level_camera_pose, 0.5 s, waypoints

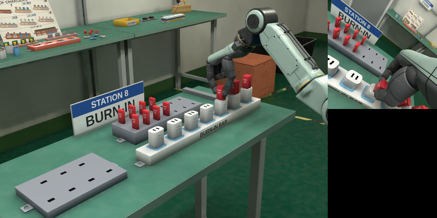R 169 422 1191, 0 100 0, -69 0 72, 9, tips 19 36 148, 21 74 150, 9 54 76, -14 52 67. Camera 540, -1 38 93, 100 3 0
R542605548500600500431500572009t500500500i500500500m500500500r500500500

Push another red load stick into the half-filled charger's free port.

R542608548500600500431500572000t502512497i502489497m500499501
